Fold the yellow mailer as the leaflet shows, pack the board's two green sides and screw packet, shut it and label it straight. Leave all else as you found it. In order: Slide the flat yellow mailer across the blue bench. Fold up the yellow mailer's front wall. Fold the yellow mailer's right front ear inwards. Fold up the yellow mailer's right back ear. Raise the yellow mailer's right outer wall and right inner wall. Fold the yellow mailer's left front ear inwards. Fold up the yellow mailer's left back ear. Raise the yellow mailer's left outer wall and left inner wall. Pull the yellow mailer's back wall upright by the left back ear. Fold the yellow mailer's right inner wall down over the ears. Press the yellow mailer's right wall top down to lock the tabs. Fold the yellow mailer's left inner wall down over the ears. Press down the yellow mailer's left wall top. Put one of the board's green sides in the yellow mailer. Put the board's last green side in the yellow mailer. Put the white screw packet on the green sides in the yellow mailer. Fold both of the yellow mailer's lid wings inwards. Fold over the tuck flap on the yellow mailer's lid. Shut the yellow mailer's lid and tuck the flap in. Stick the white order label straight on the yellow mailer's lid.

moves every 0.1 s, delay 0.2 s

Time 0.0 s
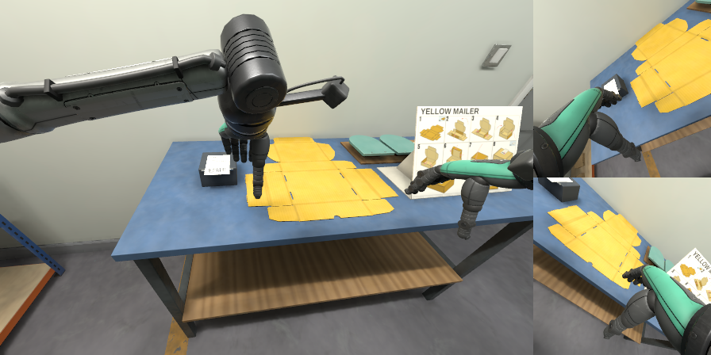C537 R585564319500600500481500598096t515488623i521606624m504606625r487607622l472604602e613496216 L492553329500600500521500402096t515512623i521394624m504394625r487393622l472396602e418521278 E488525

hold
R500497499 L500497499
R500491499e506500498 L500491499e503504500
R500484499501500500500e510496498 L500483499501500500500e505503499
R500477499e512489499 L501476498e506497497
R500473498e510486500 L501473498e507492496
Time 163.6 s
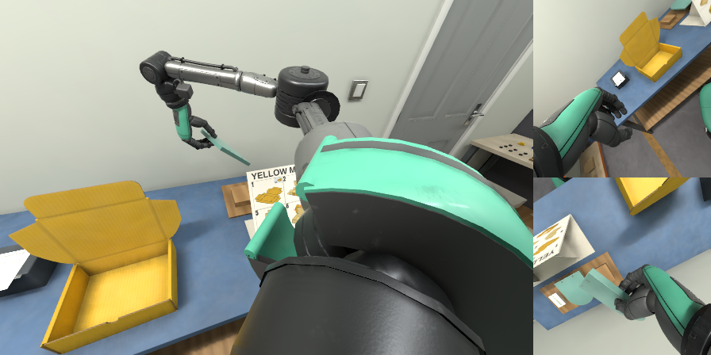C537 R457564389559557556458582460008t516539623i521562624m504561624r488563621l473586609e515523351 L371557201500600500516500401026t515474624i521433625m504432625r487432621l473430609e427540123 E436536

R498469451500486499500
R501476447500487499500
R503480445500488500500e503489497
R504483444500489500500e503480494
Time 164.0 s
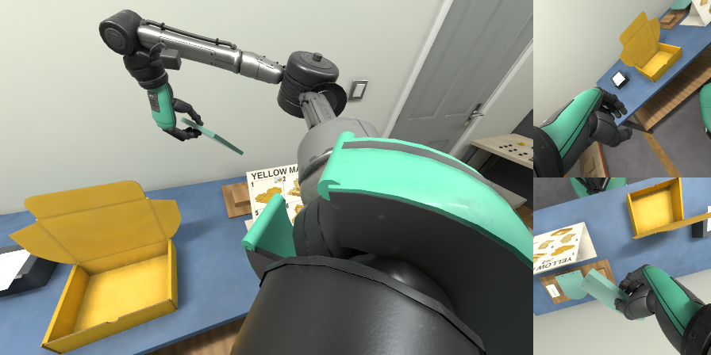C537 R454549371545557569468582453008t516539623i521562624m504561624r488563621l473586609e517518351 L371557201500600500516500401026t515474624i521433625m504432625r487432621l473430609e427540123 E436536

R504483443500490500500e502473491
R504484443499490499500e500468488
R505484443499489499500e497469486
R504484443499489500500t500513495m500493497r500499500e493474487
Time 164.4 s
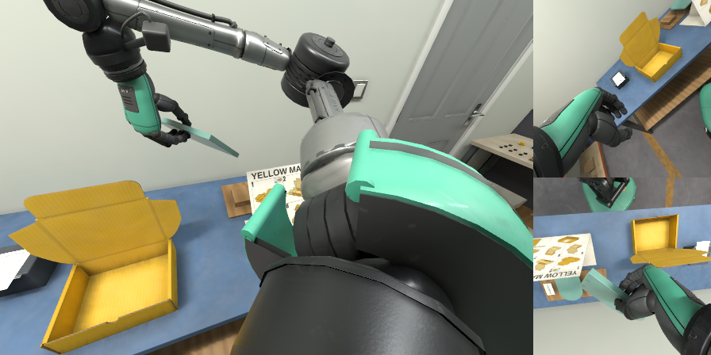C537 R455541349532556576476583449008t516539623i521562624m504561624r488563621l473586609e519510348 L371557201500600500516500401026t515474624i521433625m504432625r487432621l473430609e427540123 E436536

R504486443500489500500e488477487
R500490443500488500500e483478486
R496497444499487499500e478478484
R489510447499485499500e473483484
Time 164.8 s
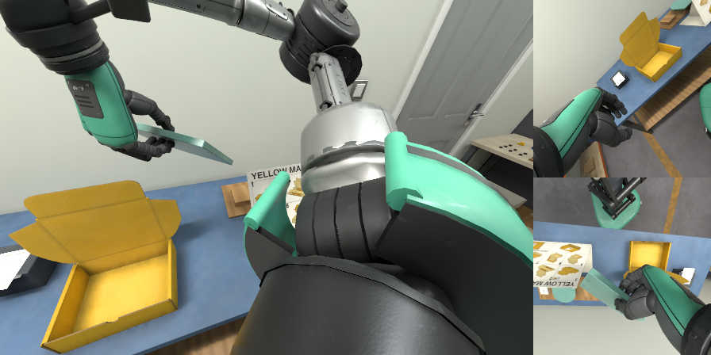C537 R456535329521556580484583446008t516539623i521562624m504561624r488563621l473586609e517499343 L371557201500600500516500401026t515474624i521433625m504432625r487432621l473430609e427540123 E436536

R482522453499484500500e468488484
R476535465499485500500e466497488
R472542477499486500500e466503491
R471547486499488500500e467509493
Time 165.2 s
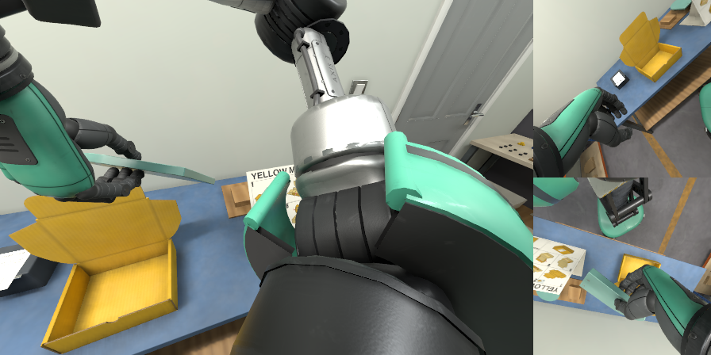C537 R452538305502556583498583444008t516539623i521562624m504561624r488562621l473586609e506492336 L371557201500600500516500401026t515474624i521433625m504432625r487432621l473430609e427540123 E436536

R470549491499488500500e467517497
R470550492499489500500
R470550493499489500500t499513495r500499500
R470550493499489501500
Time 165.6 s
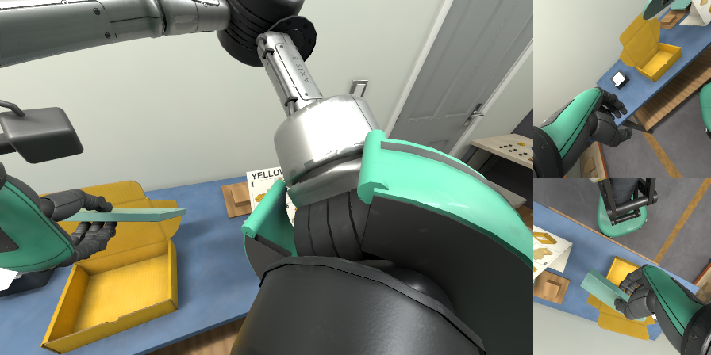C537 R440556298488555582508583445008t516539623i521562624m504561624r488562621l473586609e492495333 L371557201500600500516500401026t515474624i521433625m504432625r487432621l473430609e427540123 E436536

R470549493499489501500
R473544494499489501500e476518492
R478537495499491500500
R487522497
